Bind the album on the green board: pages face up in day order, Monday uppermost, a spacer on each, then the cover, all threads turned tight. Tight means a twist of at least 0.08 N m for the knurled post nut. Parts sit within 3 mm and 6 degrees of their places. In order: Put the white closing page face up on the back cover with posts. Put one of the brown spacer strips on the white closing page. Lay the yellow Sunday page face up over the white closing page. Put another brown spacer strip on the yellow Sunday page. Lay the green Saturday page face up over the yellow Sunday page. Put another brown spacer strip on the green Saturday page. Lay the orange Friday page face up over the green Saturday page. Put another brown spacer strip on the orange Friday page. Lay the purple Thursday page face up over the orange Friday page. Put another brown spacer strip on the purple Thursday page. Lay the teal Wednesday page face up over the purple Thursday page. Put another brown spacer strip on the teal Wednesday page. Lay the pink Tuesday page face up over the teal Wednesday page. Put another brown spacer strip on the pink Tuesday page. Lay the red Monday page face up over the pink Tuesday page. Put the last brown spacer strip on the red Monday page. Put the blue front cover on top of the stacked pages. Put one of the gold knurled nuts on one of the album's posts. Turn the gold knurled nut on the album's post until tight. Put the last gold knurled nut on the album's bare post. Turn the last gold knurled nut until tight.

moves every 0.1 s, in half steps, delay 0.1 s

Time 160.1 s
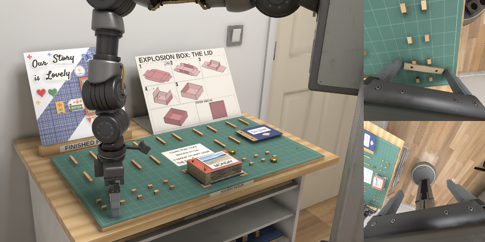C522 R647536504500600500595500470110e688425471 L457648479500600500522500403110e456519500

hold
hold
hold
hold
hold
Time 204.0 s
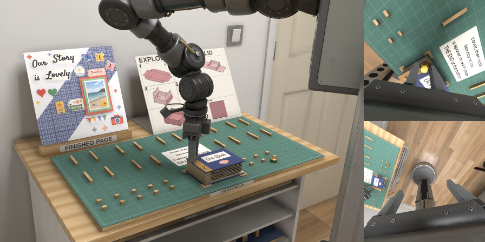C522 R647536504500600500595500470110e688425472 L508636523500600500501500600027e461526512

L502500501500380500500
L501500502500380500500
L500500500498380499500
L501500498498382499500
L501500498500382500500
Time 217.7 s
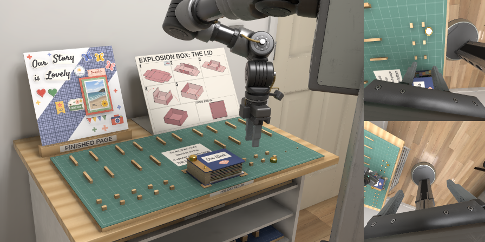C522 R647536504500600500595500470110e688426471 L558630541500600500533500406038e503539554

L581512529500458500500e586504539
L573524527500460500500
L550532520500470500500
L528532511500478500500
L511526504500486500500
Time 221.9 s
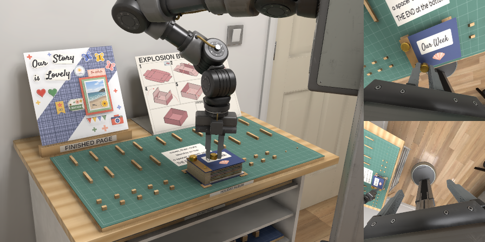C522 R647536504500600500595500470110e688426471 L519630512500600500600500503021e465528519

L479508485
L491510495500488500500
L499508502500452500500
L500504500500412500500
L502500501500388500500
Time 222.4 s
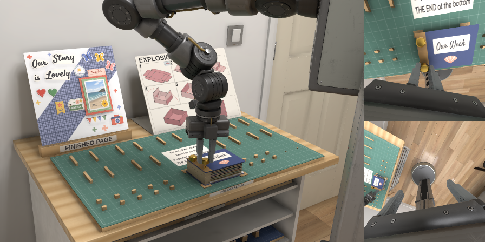C522 R647536504500600500595500470110e688426471 L516632510500600500593500537021e463527516

L501500498500382500500
L501502498500382500500
L500502500500382500500
L502500501500382500500
L502500501500380500500e502498507
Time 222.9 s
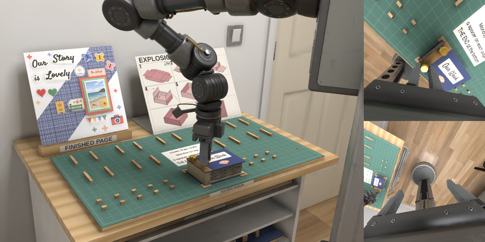C522 R647536504500600500595500470110e688426471 L516633510500600500515500599021e463528516

L500500500500382500500
L500502500500382500500
L501502498498380499500
L500500500500380500500
L500500500500380500500
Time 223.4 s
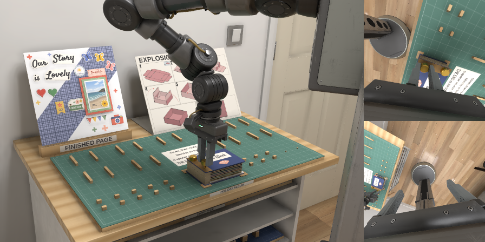C522 R647536504500600500595500470110e688425471 L516633510500600500422500563021e463528516

L500500500500388500500
L500500500500426500500
L500500500
hold
hold
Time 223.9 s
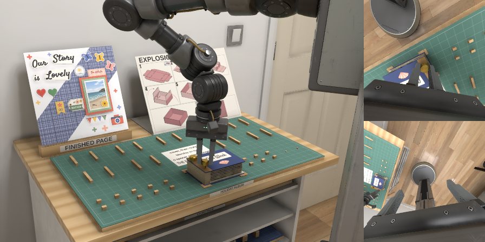C522 R647536504500600500595500470110e688425471 L516633510500600500401500514021e463528516

L502502501500500500500
L502506499500498500500
L501508498
L500508500
L500508500
L500508500
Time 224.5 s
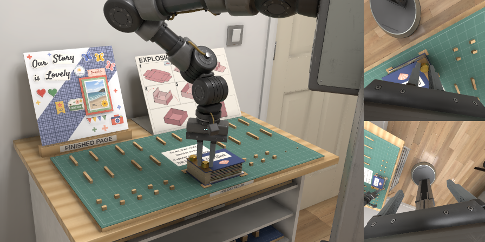C522 R647536504500600500595500470110e688425471 L517635510500600500401500514021e464529517

hold
hold
L500502500500546500500e501498504
L500502500500592500500
L500502500500616500500
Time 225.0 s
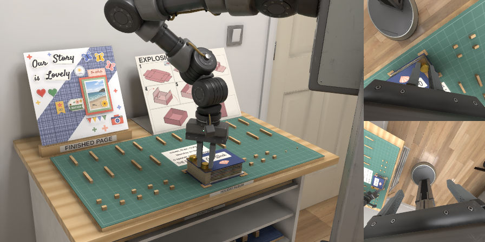C522 R647536504500600500595500470110e688425471 L516636510500600500409500542021e464529517

L500502500500620500500
L500502500500620500500
L500502500500622500500
L500502500500620500500e501498504
L501502498500620500500
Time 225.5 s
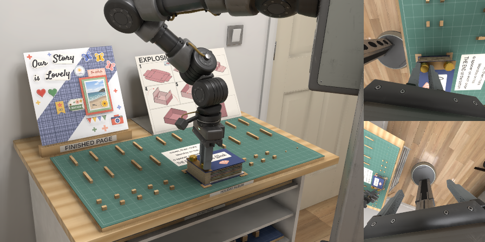C522 R647536504500600500595500470110e688425471 L516636510500600500491500600021e464529517

L500502500500620500500
L500502500500620500500
L500502500500620500500
L500502500500620500500
L500502500500622500500
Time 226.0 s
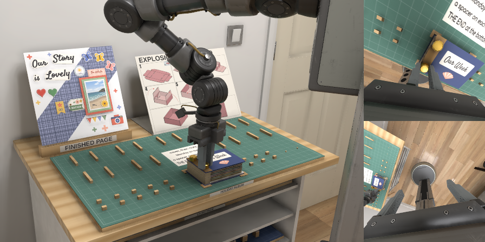C522 R647536504500600500595500470110e688426471 L516636510500600500581500559021e464529517

L500502500500622500500e499498502
L500502500500622500500
L500502500500620500500
L500502500500620500500
L500502500500620500500
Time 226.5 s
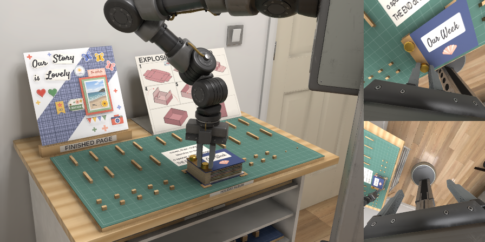C522 R647536504500600500595500470110e688425471 L516636510500600500591500458021e464529516

L500502500500620500500
L500502500500620500500e503498505
L500502500500618500500
L500502500500620500500
L500502500500620500500
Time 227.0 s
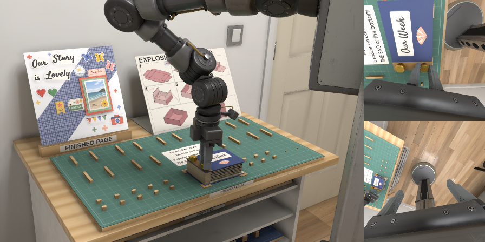C522 R647536504500600500595500470110e688425472 L516636510500600500510500400021e464529517

L500502500500612500510
L500502500500572500506
L500502500500532500500
hold
hold
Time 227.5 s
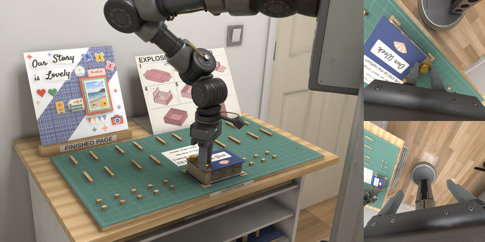C522 R647536504500600500595500470110e688425471 L516636510500600500457500410027e464529517

hold
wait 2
L500500500500454500500
L500500500500406500500
L500500500500382500500
L500500500500380500500e503498505
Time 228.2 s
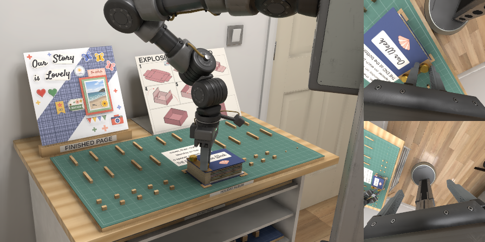C522 R647536504500600500595500470110e688425471 L516636510500600500497500400027e464529516

L500500500500380500500
L502498501500380500500
L501498498500382500500
L501500498500382500500
L500500500500382500500
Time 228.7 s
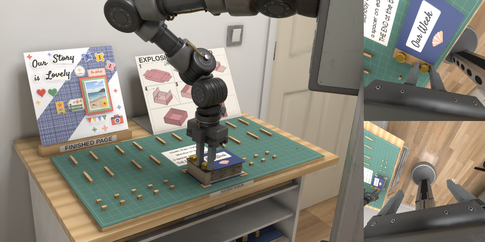C522 R647536504500600500595500470110e688426471 L516636510500600500585500447027e464529516

L500500500500380500500
L500500500500382500500
L500500500500380500500e504496507
L500498500500382500500
L502500501500382500500
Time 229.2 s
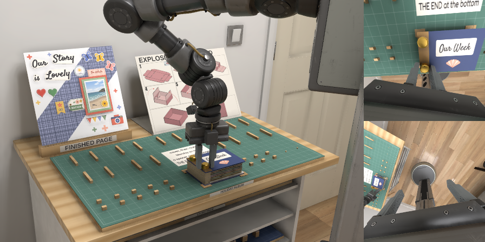C522 R647536504500600500595500470110e688425471 L516636510500600500588500547027e464528517

L501500498498382499500
L500500500498380499500
L500500500500382500500
L500500500499382502500
L500500500500382500500
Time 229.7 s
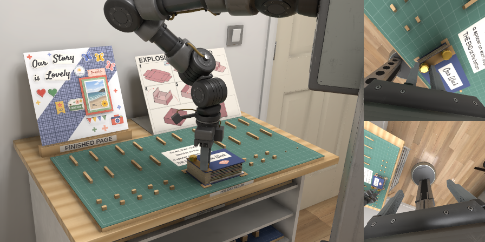C522 R647536504500600500595500470110e688425471 L516636510500600500504500600027e464529517

L500498500500380500500
L500500500500380500500
L501500498500380500500
L500500500500380500500e501498504
L502498501500382500500
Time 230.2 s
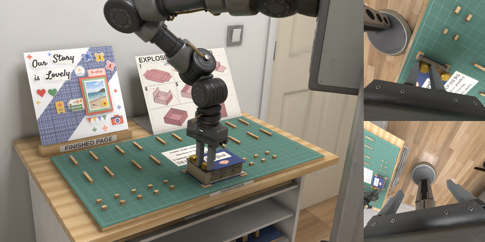C522 R647536504500600500595500470110e688425471 L516636510500600500415500553027e464529517

L502498501500382500500
L501500498500390500500
L500500500500426500500
L500500500
hold
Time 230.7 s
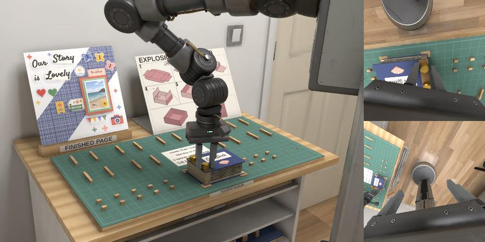C522 R647536504500600500595500470110e688425471 L516636510500600500404500472027e464529517

L500500500500500500485
hold
hold
hold
hold
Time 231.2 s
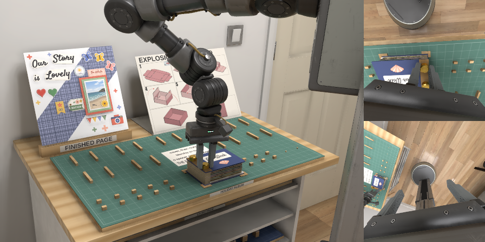C522 R647536504500600500595500470110e688425471 L516636510500600500404500472021e464529517

hold
L500500500500546500500
L500500500500594500500
L500500500500616500500e501498502
L500500500500618500500
L500500500500618500500
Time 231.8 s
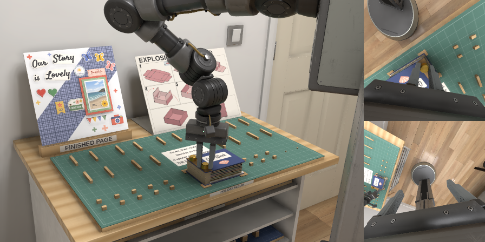C522 R647536504500600500595500470110e688425471 L516636510500600500410500543021e464529517

L500500500500618500500
L500500500500618500500
L500500500500620500500
L500500500500620500500
L500500500500618500500e505498506
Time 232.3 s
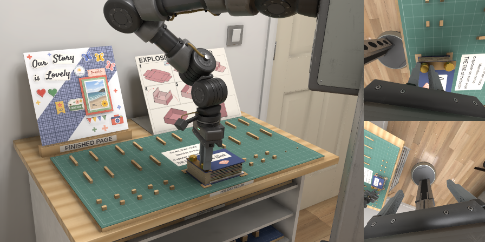C522 R647536504500600500595500470110e688425471 L516636510500600500492500600021e464529516

L500500500500618500500
L500500500500618500500
L500500500500618500500
L500500500500620500500
L500500500500620500500
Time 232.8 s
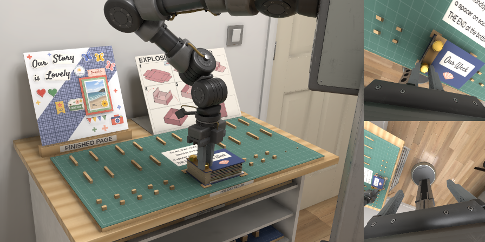C522 R647536504500600500595500470110e688425471 L516636510500600500581500558021e464529517

L500500500500620500500
L500500500500618500500
L500500500500620500500e503498505
L500500500500620500500
L500500500500620500500
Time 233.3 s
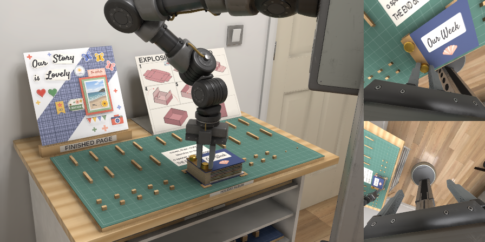C522 R647536504500600500595500470110e688425472 L516636510500600500591500458021e464529517

L500500500500618500500
L500500500500618500500
L500500500500620500500
L500500500500620500500
L500500500500620500500
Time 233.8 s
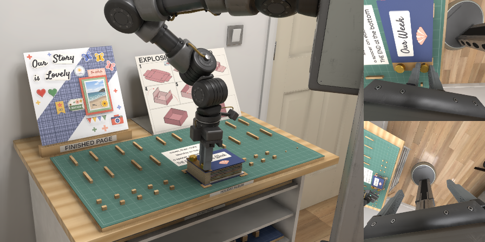C522 R647536504500600500595500470110e688425472 L516636510500600500509500400021e464529517

L500500500500610500510e502496507
L500500500500574500506
hold
L501500498500506500500
hold
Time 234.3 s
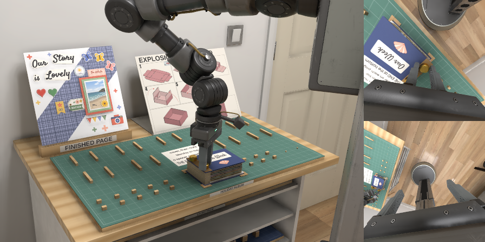C522 R647536504500600500595500470110e688425471 L516636510500600500457500410027e464529517

hold
hold
L502500501500454500500
L500500500500406500500
L500500500500384500500
L500500500500380500500
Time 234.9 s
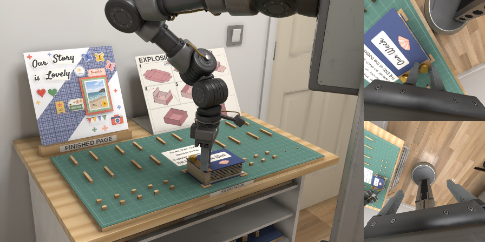C522 R647536504500600500595500470110e688425471 L516636510500600500497500400027e464529517

L500500500500380500500
L500500500500380500500
L500498500500382500500
L500498500500380500500
L500500500500380500500
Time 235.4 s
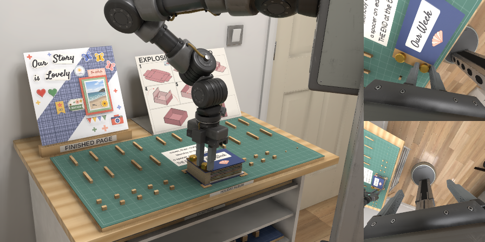C522 R647536504500600500595500470110e688425471 L516636510500600500585500447027e464529516

L500500500500380500500e501498502
L500500500500382500500
L502500501500382500500
L500500500499382502500
L500500500499382502500
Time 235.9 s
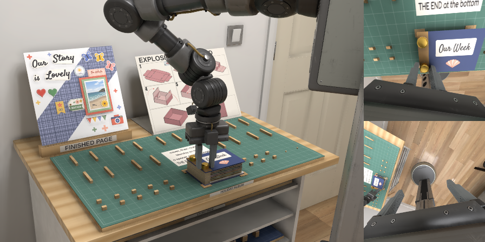C522 R647536504500600500595500470110e688425471 L516636510500600500588500547027e464529517

L501500498500380500500
L501500498500382500500e499498502
L500498500500382500500
L501498502500380500500
L500500500500380500500
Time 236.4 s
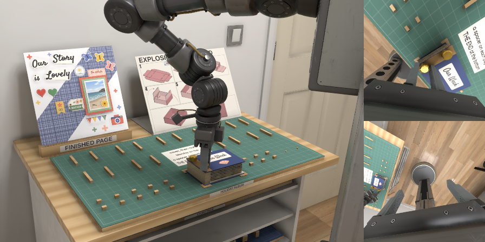C522 R647536504500600500595500470110e688425471 L516636510500600500504500600027e464529517

L500500500500380500500
L501500498500382500500e503498505
L500500500500380500500
L500500500500380500500
L500500500500382500500
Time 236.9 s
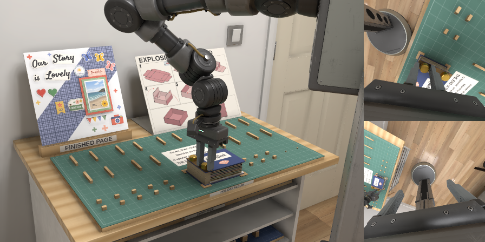C522 R647536504500600500595500470110e688425471 L516636510500600500415500553027e464529517

L501498498500382500500
L500498500500390500500
L500500500500428500500
L500500500500470500500
hold
